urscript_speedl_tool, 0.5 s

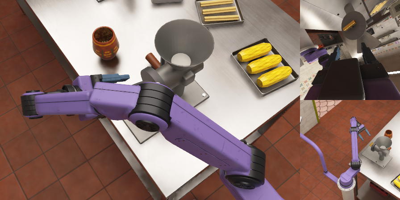R -60 624 333, 83 44 35, -22 -32 92, 68. Camera 1747, 0 89 45, 100 0 0

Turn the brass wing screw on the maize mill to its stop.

speedl(in_tool([0.123, -0.021, 0.036, -0.50, -0.67, -0.67]), a=5)
rq_move(71)
